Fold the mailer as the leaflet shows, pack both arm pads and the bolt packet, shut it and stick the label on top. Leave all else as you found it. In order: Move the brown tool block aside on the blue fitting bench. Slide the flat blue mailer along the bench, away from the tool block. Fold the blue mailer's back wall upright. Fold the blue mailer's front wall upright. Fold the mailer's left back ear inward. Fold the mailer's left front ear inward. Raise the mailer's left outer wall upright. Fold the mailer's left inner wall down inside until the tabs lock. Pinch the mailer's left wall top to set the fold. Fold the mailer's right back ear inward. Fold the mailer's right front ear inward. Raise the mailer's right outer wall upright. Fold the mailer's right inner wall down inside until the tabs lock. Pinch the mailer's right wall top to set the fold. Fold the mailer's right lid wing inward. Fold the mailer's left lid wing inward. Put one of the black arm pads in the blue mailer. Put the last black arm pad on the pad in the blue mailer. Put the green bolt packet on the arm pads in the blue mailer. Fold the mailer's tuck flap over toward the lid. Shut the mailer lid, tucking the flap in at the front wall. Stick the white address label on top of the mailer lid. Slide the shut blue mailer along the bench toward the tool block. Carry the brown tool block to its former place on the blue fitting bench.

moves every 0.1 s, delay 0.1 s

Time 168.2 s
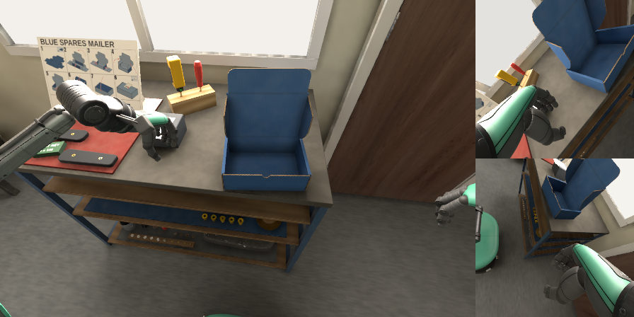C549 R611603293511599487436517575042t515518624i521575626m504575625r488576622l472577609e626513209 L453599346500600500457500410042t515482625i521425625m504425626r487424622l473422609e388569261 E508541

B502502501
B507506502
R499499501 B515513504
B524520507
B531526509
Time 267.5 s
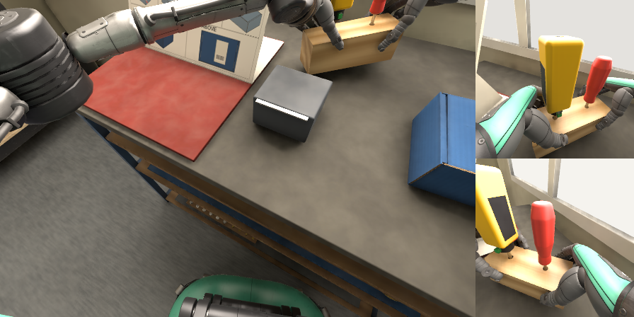C560 R577570369451587493487501599064t516502625i520582625m504582625r488581622l472577609e600551267 L551567366570571506507502400061t513494625i521420625m503415625r487417622l473414610e442538299 E508541

L499497499i499511499m501511498r501506499
hold
hold
R501502498502499499500 L502500498502500503500
R502507497504499498500 L504501497504500506500
R503510496505499497500t498529498 L506503495506500509500
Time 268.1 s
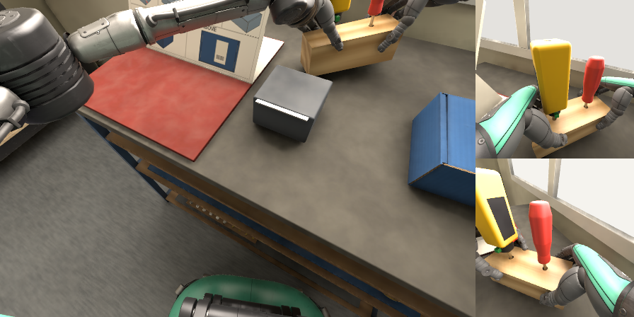C560 R577571369452588494487500599064t516502625i520582625m504582625r488581621l472577609e600551267 L551568365568573508507504400061t513494625i521420626m503415625r487417622l473414610e443538299 E508541

R503510496505499497500 L506502495506500509500t505466495
R502509496503500497500 L504503497504500506500
R501508497502500498500 L501503498502500503500
R499507498 L499504499
R499507498 L499504499
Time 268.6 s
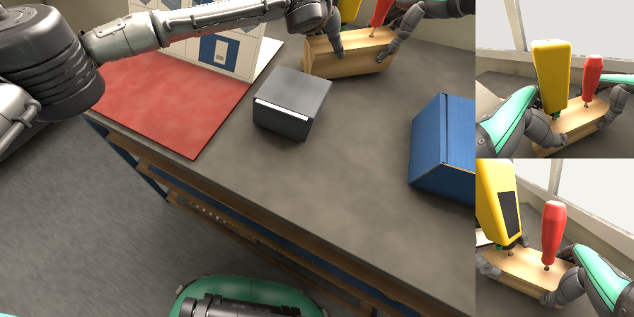C560 R579577368456590500487494599064t515502625i520582625m504582625r488581621l472577609e603555263 L553572364560579512506511401061t514494625i521421626m503415625r487417622l473414610e447537300 E508541

hold
hold
R499499499
hold
R499500499t499522500i501486499m500493499r500496500l499500500 L499500500t503474498i499508499m501509499r500504500
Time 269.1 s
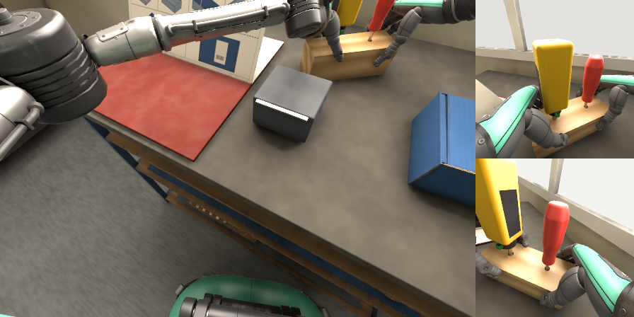C560 R579579368456590500487494599064t515502625i520582625m504582625r488581621l472577609e602556262 L553573364560579512506511401061t514494625i521421626m503415625r487417622l473414610e447538300 E508541

Rt499507501i500495500m500497500r500499500l499500500e503497498 Lt501491500i500503500m500503500r500501500
Rt500499500i500501500m500501500r500501500l500501500 Lt500501500i500499500m500499500r500499500l500499500
Rt500499500m500501500r500501500l501502500 Lt500501500i500498500m500499500r500499500l500498500
R500499499t500499500i500502500m500502500r500502500l501503500 Lt500501500i500497500m500498500r500498500l500498500
Rt500499500i500502500m500502500r500503500l500503500 Lt500501500i500496500m500497500r500497500l500498499
